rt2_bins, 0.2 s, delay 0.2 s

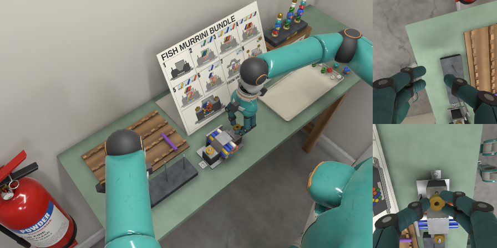R 462 -54 96, 2 7 -100, -99 13 -1, 14, tips 0 -15 145, 12 16 147, -12 17 146. L 476 324 171, 0 -1 -100, 92 -40 0, 27, tips 0 22 145, 12 -22 147, -12 -21 147. Base. Camera 176 468 933, 40 -41 -82, -72 -70 0

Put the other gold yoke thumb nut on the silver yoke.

0 128 128 125 128 128 128 255 128 128 128 128 128 128 128 128 128 128 128 128 128 128 128 200 128 128 128 128 128 128 128 128 128 128 128 128
